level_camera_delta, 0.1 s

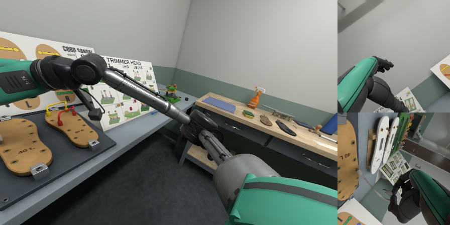R -352 152 237, -84 35 42, -40 13 -91, 0, tips 17 38 107, 20 53 109, 7 45 62, -10 43 56, -22 42 51. L -402 -131 -19, -53 66 54, 46 76 -47, 96, tips 15 12 123, 21 -106 124, 4 -106 125, -13 -107 122, -28 -104 102. Base. Head -46 13. Camera 322, 10 43 90, 98 -22 0

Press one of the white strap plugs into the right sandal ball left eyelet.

R493529547501500501501t502510495i501491494m500501500r500500500l500500500 L500500501500500500500 B500500500
